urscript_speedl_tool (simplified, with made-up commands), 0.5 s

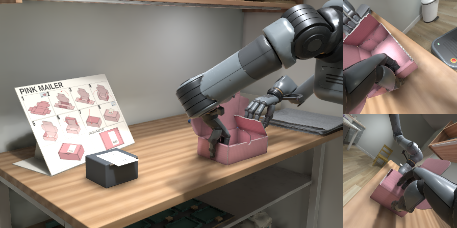R 339 396 1516, -33 90 -28, -68 -43 -59, 46, tips 17 15 124, 26 77 124, 6 78 125, -15 79 121. L 156 468 1368, -26 95 -19, -76 -32 -57, 5, tips 17 -41 122, 25 -62 123, 6 -63 122, -14 -61 121. Base. Camera 1292, 0 23 97, 100 -1 0

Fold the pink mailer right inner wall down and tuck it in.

right: speedl(in_tool([0.002, 0.026, 0.083, 0.11, -0.01, 0.01]), a=5)
right: rq_move(126)
right: set_thumb([0.000, 0.000, 0.000])
right: set_index([0.000, 0.000, 0.000])
right: set_middle([0.000, 0.002, -0.001])
right: set_ring([0.000, 0.000, 0.000])
left: speedl(in_tool([0.000, 0.000, 0.000, 0.00, 0.00, 0.00]), a=5)
left: rq_move(255)
left: set_thumb([0.000, 0.000, 0.000])
left: set_index([0.000, 0.000, 0.000])
left: set_middle([0.000, 0.000, 0.000])
left: set_ring([0.000, 0.000, 0.000])
set_base([0.000, 0.000, 0.000])
